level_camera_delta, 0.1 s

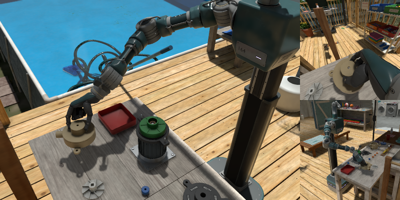R -274 708 738, -9 76 -64, -99 0 15, 31, tips 15 16 124, 16 80 126, 7 45 62, -10 42 56, -22 42 51. Base. Camera 856, 0 62 79, 100 0 0

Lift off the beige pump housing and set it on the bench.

R470547500500508500485t502528493i503470493m500500500r500500500l501500500 B500500500
